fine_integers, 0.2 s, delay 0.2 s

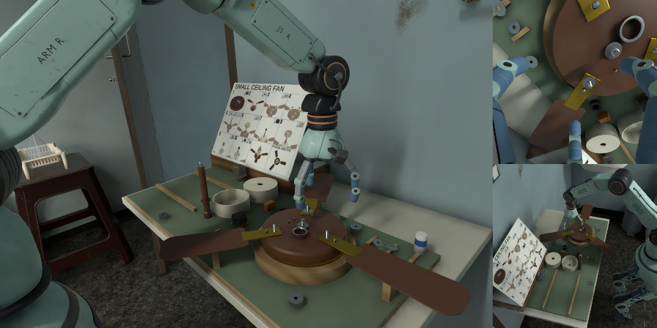R 487 -242 890, 0 1 -100, -30 95 1, 117, tips 0 -67 147, 57 33 147, -58 33 147. Base. Camera -80 -509 1198, 72 60 -35, 62 -78 -8
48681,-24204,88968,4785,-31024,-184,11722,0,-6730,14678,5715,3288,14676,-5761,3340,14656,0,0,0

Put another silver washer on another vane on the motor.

49918,-30252,90715,485,-31370,-149,8859,0,-5716,14694,4159,2467,14693,-4104,2349,14660,2,2,1
